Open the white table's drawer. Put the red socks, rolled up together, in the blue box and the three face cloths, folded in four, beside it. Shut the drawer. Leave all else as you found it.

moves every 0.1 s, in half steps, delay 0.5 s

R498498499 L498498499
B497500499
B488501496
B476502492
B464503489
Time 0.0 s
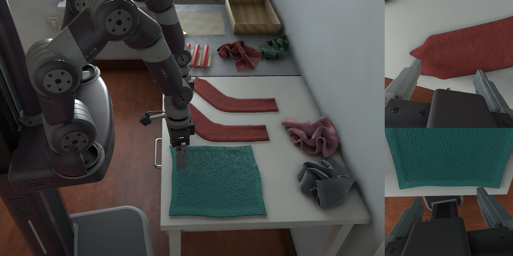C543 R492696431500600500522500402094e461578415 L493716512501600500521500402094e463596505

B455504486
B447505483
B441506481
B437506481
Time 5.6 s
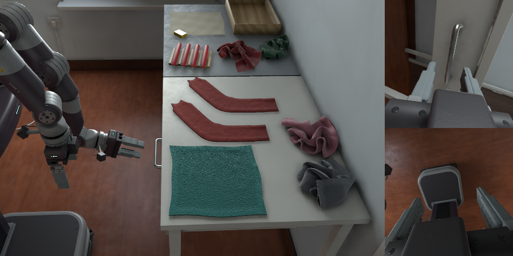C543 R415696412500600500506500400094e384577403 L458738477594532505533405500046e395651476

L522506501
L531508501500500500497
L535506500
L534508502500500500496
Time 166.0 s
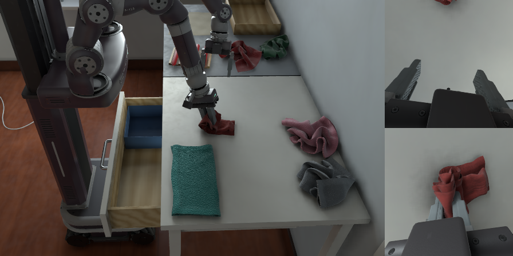C543 R519718493530595489589468469016e475599493 L526696541495594466402503520094e478595567

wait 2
R494494501502498507500
R489486503505498514500
R482486506506498518500
R479486509506500518500
R473488510506500518500
R462492513507500520500
R455496516507500520500
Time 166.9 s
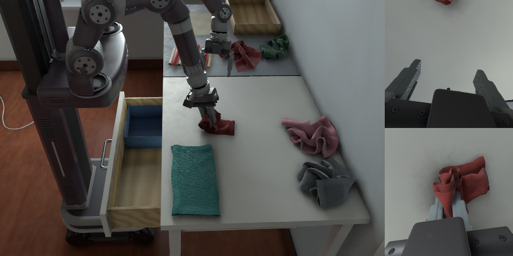C543 R519716494526596491591473469016e478596493 L526696541495594466402503520094e478595567

R452496519509500523500
R450498521512500526500
R452498521513498530500
R454498520513498532500
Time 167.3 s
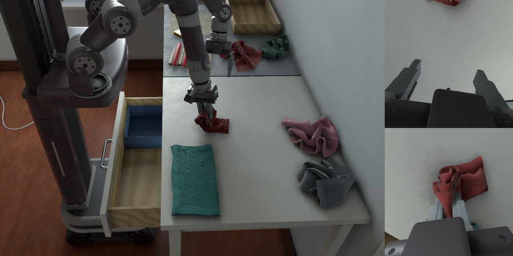C543 R515714496515599494594484468016e483591493 L526696541495594466402503520094e478595567

R463496516513500532500
R474496512513500532500
R493498504512500534500
R514500495513500532500
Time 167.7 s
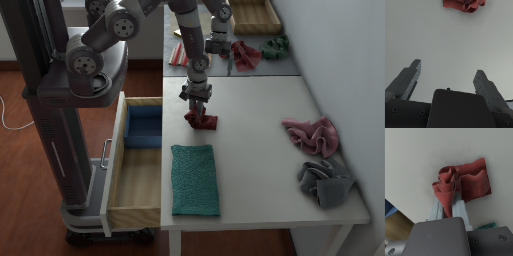C543 R505713499498600500595502468016e482590493 L526696541495594466402503520094e478595567

R523504491508500525500
R525508490505500514500
R523510491502500507500
R518508492
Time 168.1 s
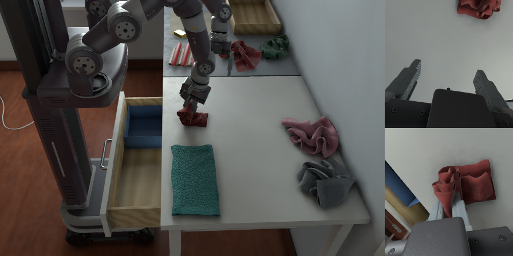C543 R498713502474596509591528469015e485593491 L526696541495594466402503520094e478595567

R512506495
hold
hold
hold
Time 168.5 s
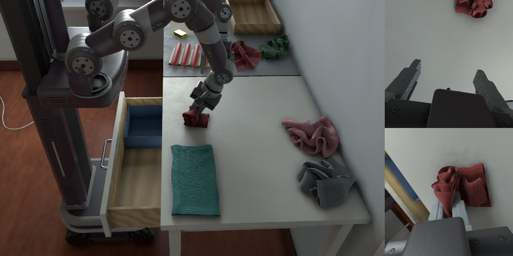C543 R504714500458590514585544472015e492603487 L526696541495594466402503520094e478595567

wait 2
R502500499500500498505
R507498498499500498523
R514496495499502496500
R516494494499502496516
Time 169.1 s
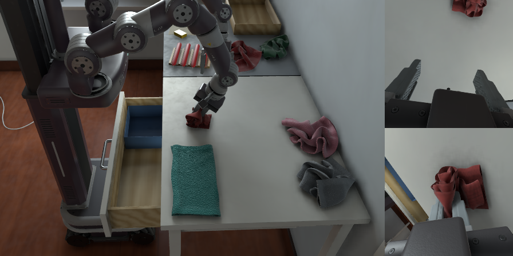C543 R506715499458590514585544471015e493605486 L526696541495594466402503520094e478595567

R518494492497500495500
R518496492498500493515
R518496494498500493500
R518494494497500495500
R520496493497500495500
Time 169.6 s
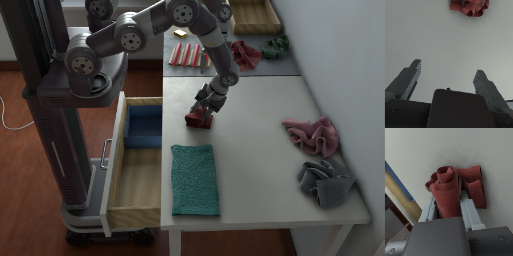C543 R508715498460590514586543471038e493605486 L526696541495594466402503520094e478595567

R520496493498500493503
R518496492498500491500
R520496493498500491500
R520498493498500493500
